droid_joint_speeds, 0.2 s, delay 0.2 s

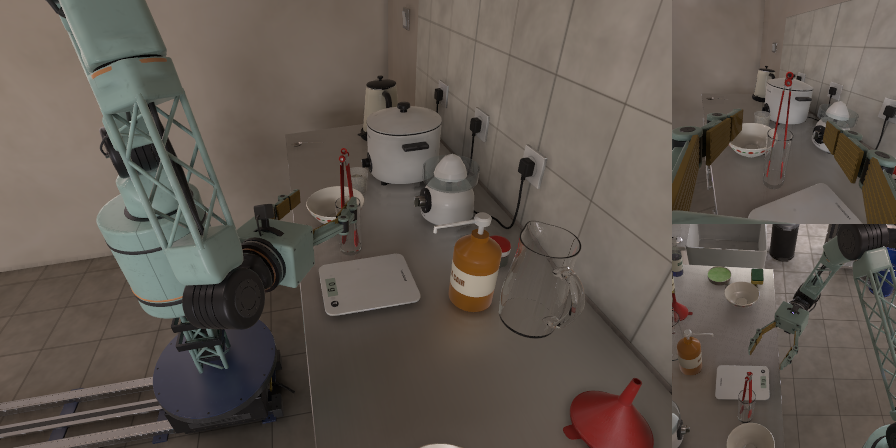R joints 65 45 114 54 94 17, 491 -347 1144, 50 86 -14, 86 -50 0, 120. Torso joints 161. Camera 455 -1048 1585, 7 81 -58, 99 -14 -8

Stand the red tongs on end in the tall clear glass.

done
